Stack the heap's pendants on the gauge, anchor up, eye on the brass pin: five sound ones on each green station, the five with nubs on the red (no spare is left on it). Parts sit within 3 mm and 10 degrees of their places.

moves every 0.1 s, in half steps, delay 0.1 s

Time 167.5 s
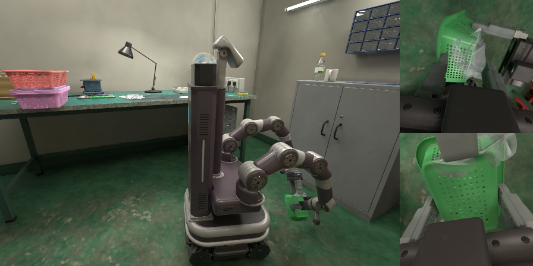C518 R655689483491569571599500512091e626589436 L656675493506583444510444418053e614569524

hold
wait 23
L500498500501500498460
L500498500501500498460
L498498499500500500460
L500498500500498500490
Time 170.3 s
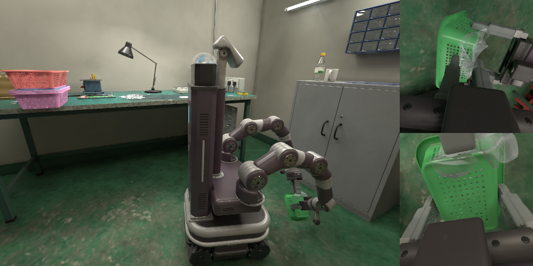C518 R655689483492569571599501511091e626589436 L656675493506583445510444417016e614569524

L500500500500498500492
L501500498500500500492
L501500498500500500495
L501500498501500498495
hold
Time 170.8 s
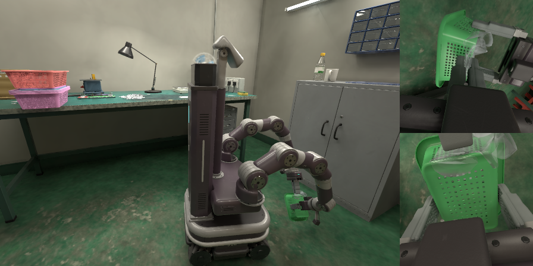C518 R655690483492570571599501511091e626589436 L656675493506583445510444418007e614569524

hold
hold
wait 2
L502498501
L501494506
L500492507
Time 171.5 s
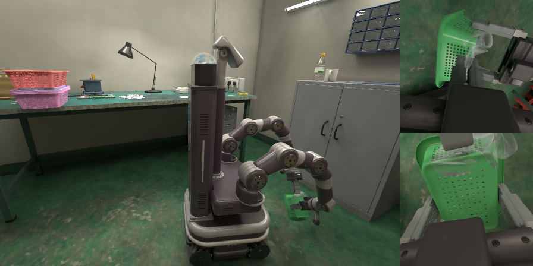C518 R655690483492570571599501511091e626589436 L656674493506583445510444418007e614568524

L500492507
L501490508
L501488508
L501486508
L502486511
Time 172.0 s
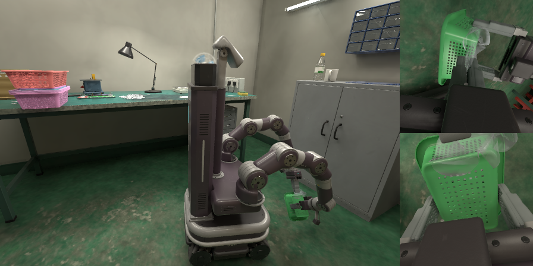C518 R655689483492569572599500511091e626589436 L655673495506583445510444417006e613567525

L502486511
R500498500500500500500 L500498500500500500500
hold
L500498500500500500490
hold
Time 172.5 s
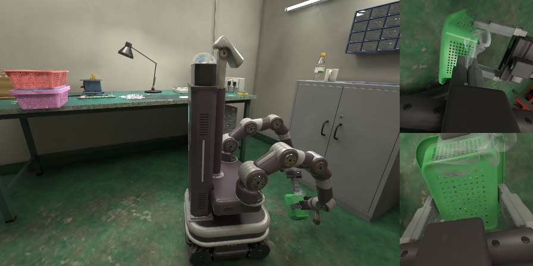C518 R655689483491569572599500512091e626589436 L656672496506583445510445417006e613567525

hold
hold
hold
hold
hold
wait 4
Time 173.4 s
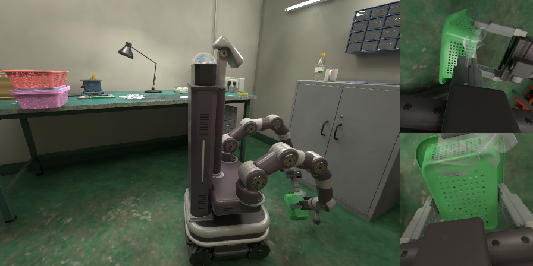C518 R655689484491569572599500512091e626589436 L656672496506583445510445417004e613567525

hold
L500494500498500499500
L500492503
L500490507
L498488509
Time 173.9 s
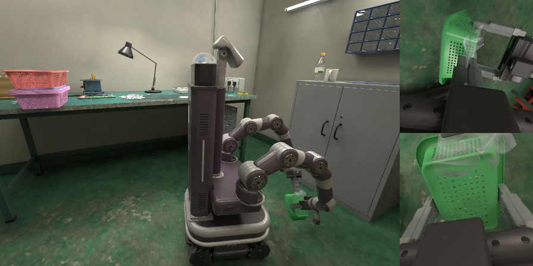C518 R655689484492569572599500511091e626589436 L656672496507583445510444417004e613566525

L498486509
L500486510
R500498500500500500500 L501500498
hold
R498500499
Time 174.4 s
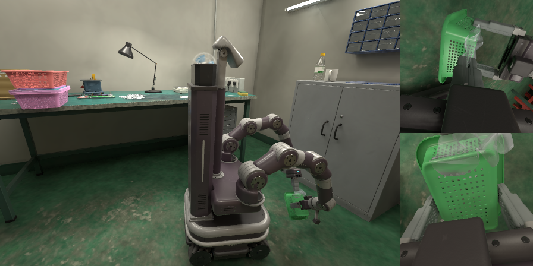C518 R655688484492568572599500511091e626589436 L656671496506583445510444418003e613566526

hold
hold
hold
hold
hold
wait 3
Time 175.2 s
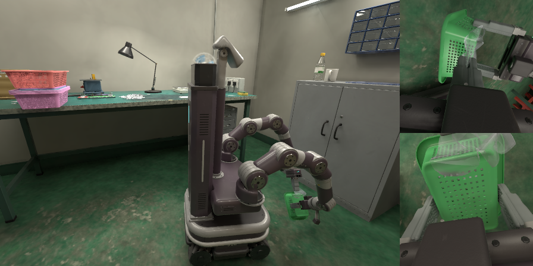C518 R655688484492568572599500511091e626589436 L656671496507583445510444418003e613566526

hold
hold
hold
hold
hold
R498498499501498498492
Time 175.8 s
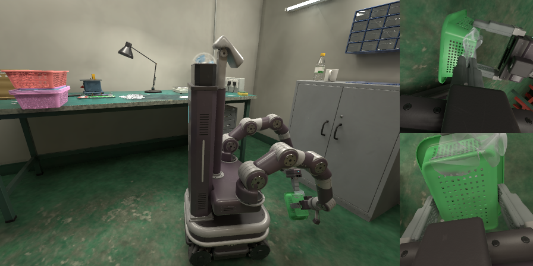C518 R655688484492568572599500511091e626589436 L656671496507583445510444418004e613566526

hold
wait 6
L502496501
L502492504
L501490508
R500500500498500499500 L501488508
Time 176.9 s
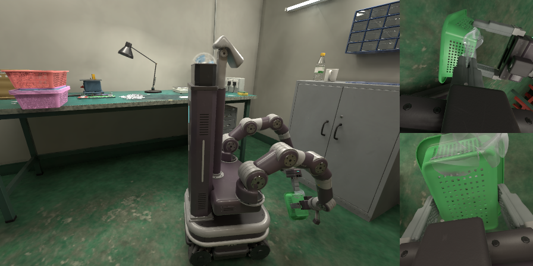C518 R655688484491568573599500512091e626589436 L656671497507583445510444418004e613566526

R498500499 L503488510
L504488511
L503486512
L505484514
L505484514
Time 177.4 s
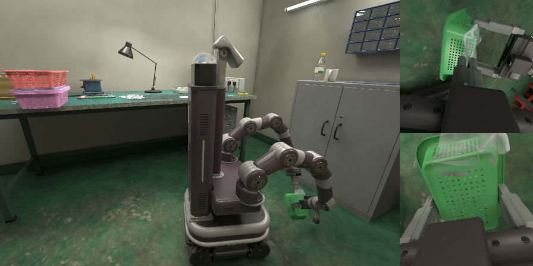C518 R656688484492568573599500511091e626589436 L656669498506583444510444418003e612565527

L506484515
L506482515
L506480515
L508480516
L508478519
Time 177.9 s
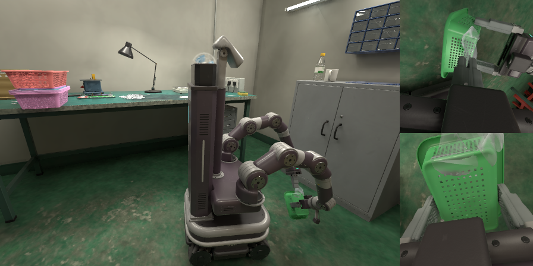C518 R656687485492567573599500511091e626589436 L656668500505583444510444418003e612564528

L508478519
R498498499500500500500 L501500496501498498500
R498500499 L502502494
hold
hold
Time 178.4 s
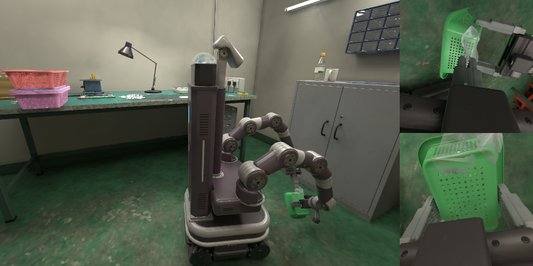C518 R656687485492567574599500511090e626589436 L656668500505583445510445417003e612564527

hold
hold
hold
hold
hold
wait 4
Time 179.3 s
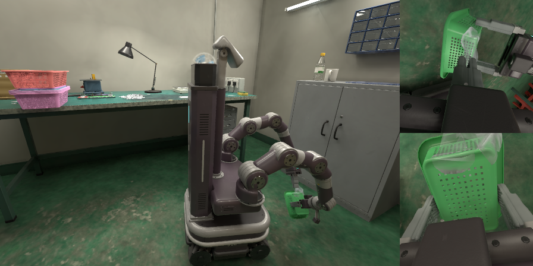C518 R656687485492567574599500511090e626589436 L656668500505583445510445417003e612564528

hold
hold
L504498501500498497500
L504504501
L502510501
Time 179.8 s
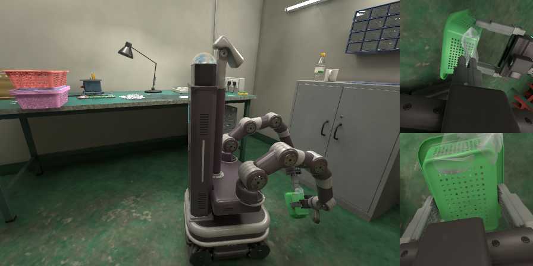C518 R656687485492567574599500511090e626589436 L656668500506583445510444418003e612564528

L500512503
L500514507
L500514510
hold
L499502502
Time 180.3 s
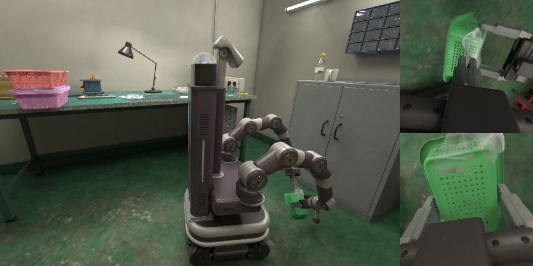C518 R656687485492568573599500511090e626589436 L656672501507583444510444418003e613567529

L500500500
hold
hold
hold
hold
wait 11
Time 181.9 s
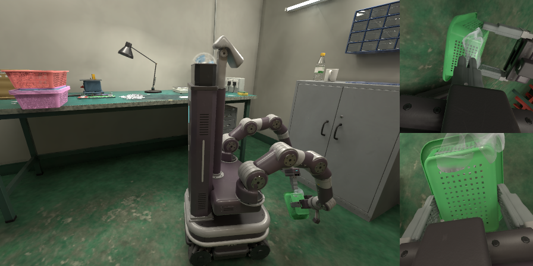C518 R656687485492567574599500511090e626589436 L656672501506583445510444418003e613567529

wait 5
L500502503
L501506506
L500508507
L500508507
L500508507
L500508507
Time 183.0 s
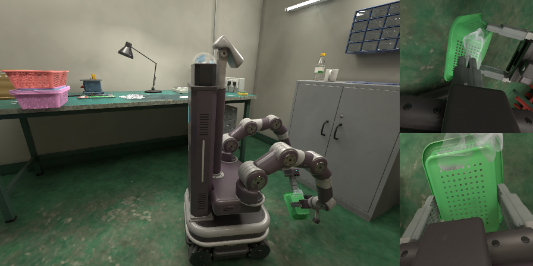C518 R656687485492567574599500511090e626589436 L656674503506583445510444418003e614569530

L501508506
L501506506
L500506507
L500508507
L500508507
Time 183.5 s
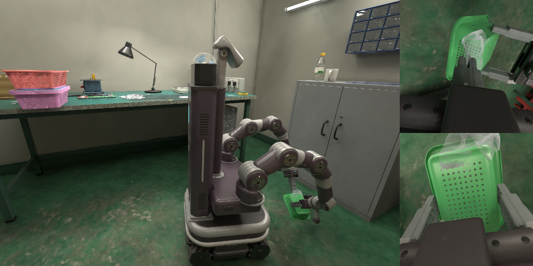C518 R656687485492567574599500510090e626589436 L656676505506583445510444418003e614571531

L500508507
L500508507
L500508507
L500506507
L500506507
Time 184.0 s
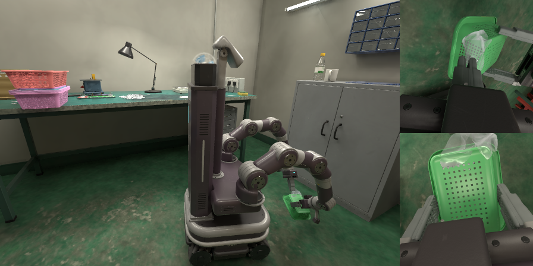C518 R656687485493567574599500510090e626589436 L655679507506583445510444418003e615573532

L501508508
L501508508
L501506508
L500506510
L500506510
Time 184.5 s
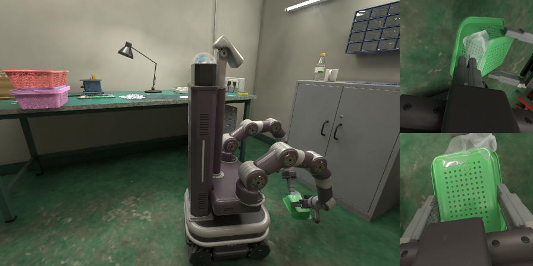C518 R656687485493567574599500510090e626589436 L655681508506583444510444418002e615575534

R500498500500500500500 L501494498
hold
hold
L500498500500500500500
hold
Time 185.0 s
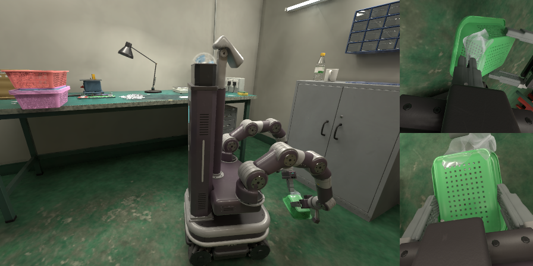C518 R656687485493567574600500510090e626589436 L655682508506583445510444418002e615575534

hold
hold
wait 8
L501496506
L501496508
L500496510
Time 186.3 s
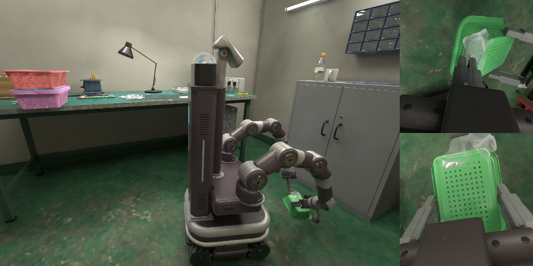C518 R656687485493567574599500510090e626589436 L655681508506583444510444418002e615575534

L502496511
L502494511
L500494513
L500494513
L500494513
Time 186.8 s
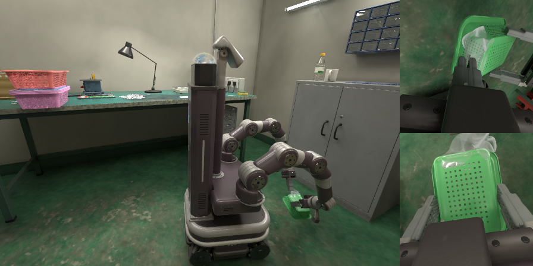C518 R656687486493566575599500510090e626589437 L655681510506583444510444418002e615575535

hold
L503496510
hold
hold
hold
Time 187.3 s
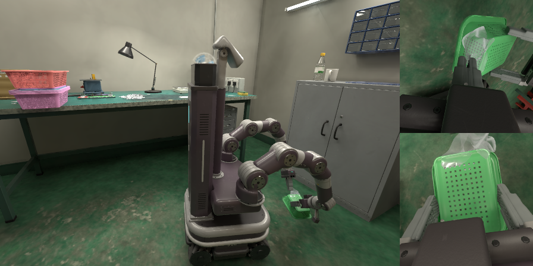C518 R656687486493566575599500510090e626589437 L655681511506582444510443418002e615575536

hold
hold
hold
hold
hold
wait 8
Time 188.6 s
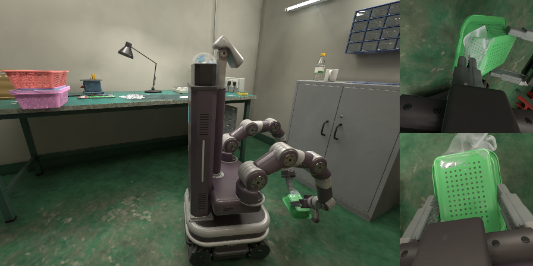C518 R656687486493566575600500510090e626589437 L655681511506582444510443418002e615575536

hold
hold
R498500493
hold
hold
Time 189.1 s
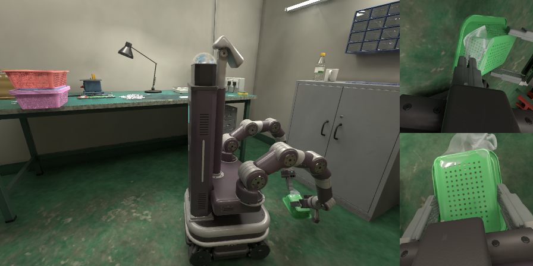C518 R656687486493566575600500510090e626589437 L655681511506583444510444418002e615575536

hold
hold
hold
hold
hold
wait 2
